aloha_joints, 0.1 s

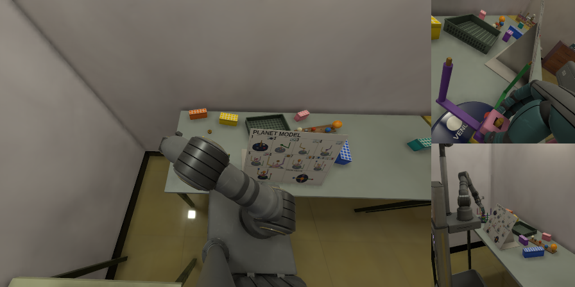R joints -76 42 -22 102 -14 66 163, 328 237 92, 23 -2 -97, -8 -100 0, 26, tips 12 19 104, 17 57 105, 3 58 105. Torso joints 575. Base. Camera 7 161 752, 52 1 -86, 2 -100 0
[-1.328, 0.736, -0.391, 1.786, -0.246, 1.158, 2.850, 0.32, 0.012, 0.019, 0.104, 0.017, 0.057, 0.105, 0.003, 0.058, 0.105, 0.575, 0.000, 0.000, 0.000]

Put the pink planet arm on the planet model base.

[-1.324, 0.763, -0.385, 1.781, -0.241, 1.137, 2.857, 0.13, 0.014, 0.039, 0.099, 0.017, 0.043, 0.101, 0.004, 0.051, 0.103, 0.575, 0.000, 0.000, 0.000]
